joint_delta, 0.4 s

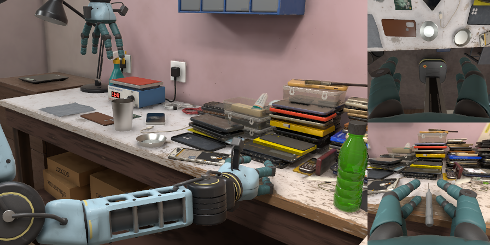R joints -3 27 20 82 -73 35 -173, 578 -444 737, 97 22 -10, 23 -97 1, 30, tips 19 -23 131, 19 23 131, -19 23 131, -19 -23 131. L joints 111 15 -96 65 -71 98 -40, 541 66 951, 0 0 -100, 0 -100 0, 112, tips 19 66 131, 19 -66 131, -19 -66 131, -19 66 131. Torso joints 540. Camera -100 -897 1070, 68 68 -27, 71 -71 1

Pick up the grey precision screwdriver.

R501500500498500501499514t500493500i500507500m496492500r496508501 L500499500498500500499500
